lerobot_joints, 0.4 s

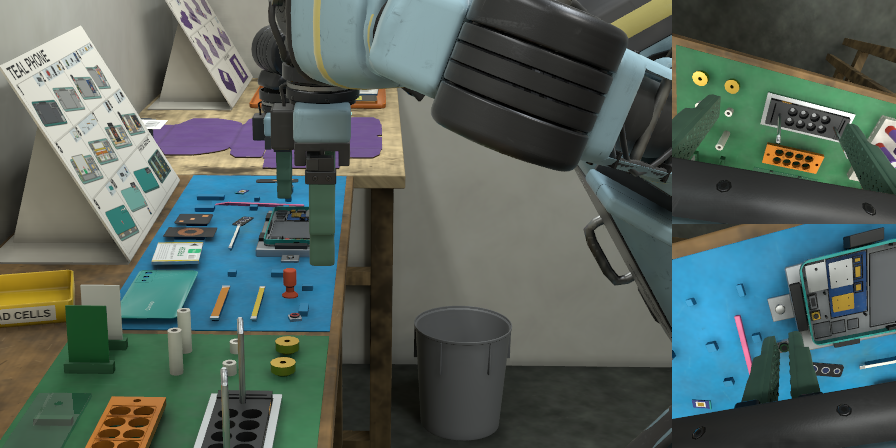R joints 128 69 -104 103 -89 84 -147, 487 -410 42, 0 0 -100, -1 100 0, 10. L joints 149 57 -100 126 111 -92 71, 396 238 182, 1 -1 -100, -4 100 -1, 110. Torso joints 363. Base. Camera 346 1180 477, 4 -95 -29, -100 -4 0
{"right_j1.pos": 128.2, "right_j2.pos": 69.3, "right_j3.pos": -103.5, "right_j4.pos": 103.2, "right_j5.pos": -88.8, "right_j6.pos": 83.7, "right_j7.pos": -146.9, "right_grip.pos": 10, "left_j1.pos": 149.0, "left_j2.pos": 56.8, "left_j3.pos": -100.1, "left_j4.pos": 126.2, "left_j5.pos": 110.7, "left_j6.pos": -91.9, "left_j7.pos": 70.6, "left_grip.pos": 100, "t1.pos": 362.8, "forward.pos": 0.0, "left.pos": 0.0, "turn_left.pos": 0.0}

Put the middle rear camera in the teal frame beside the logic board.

{"right_j1.pos": 126.9, "right_j2.pos": 64.8, "right_j3.pos": -102.3, "right_j4.pos": 106.7, "right_j5.pos": -89.0, "right_j6.pos": 83.3, "right_j7.pos": -138.9, "right_grip.pos": 8, "left_j1.pos": 149.0, "left_j2.pos": 56.8, "left_j3.pos": -100.0, "left_j4.pos": 126.2, "left_j5.pos": 110.7, "left_j6.pos": -91.9, "left_j7.pos": 70.7, "left_grip.pos": 100, "t1.pos": 362.8, "forward.pos": -0.1, "left.pos": -0.1, "turn_left.pos": 0.0}
